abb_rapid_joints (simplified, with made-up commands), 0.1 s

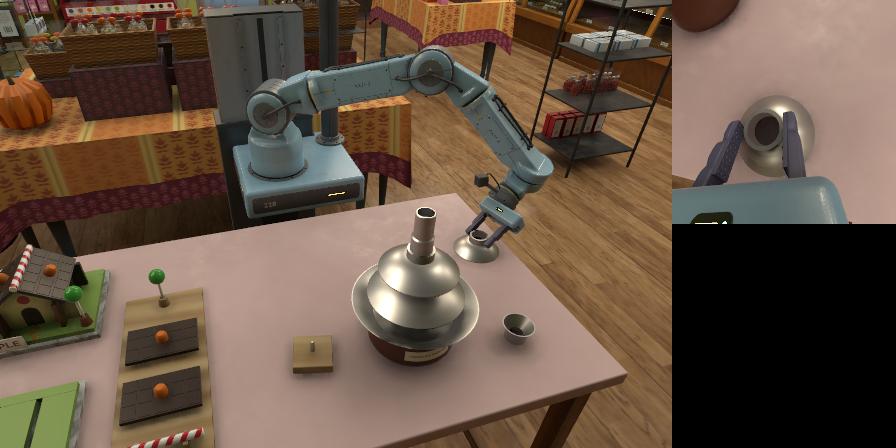R joints -61 68 -10 69 -62 102 -68, 461 380 39, 21 -79 -57, -97 -26 0, 46. Torso joints 522. Base. Camera 1188 -168 676, -78 23 -59, 29 96 0
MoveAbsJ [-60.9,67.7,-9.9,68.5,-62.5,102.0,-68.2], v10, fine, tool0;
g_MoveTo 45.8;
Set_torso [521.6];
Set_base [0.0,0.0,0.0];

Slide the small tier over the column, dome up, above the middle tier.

MoveAbsJ [-60.8,67.9,-10.0,68.0,-62.5,102.2,-68.5], v20, fine, tool0;
g_MoveTo 11.6;
Set_base [0.0,-0.1,0.0];
